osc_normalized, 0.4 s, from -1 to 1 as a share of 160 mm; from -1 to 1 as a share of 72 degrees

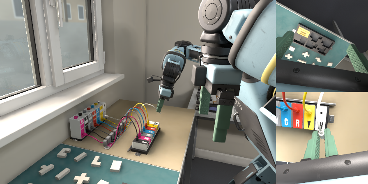R 417 -218 125, 25 -2 -97, 5 -100 3, 12. L 330 349 340, 1 0 -100, 0 100 0, 110. Base. Camera 453 742 526, 7 -95 -31, -100 -8 1

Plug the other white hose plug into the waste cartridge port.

[0.149, -0.039, -0.086, -0.035, -0.331, -0.230, 1.00, 0.000, 0.000, 0.000, 0.000, 0.000, 0.000, -1.00, 0.000, 0.000, 0.000]
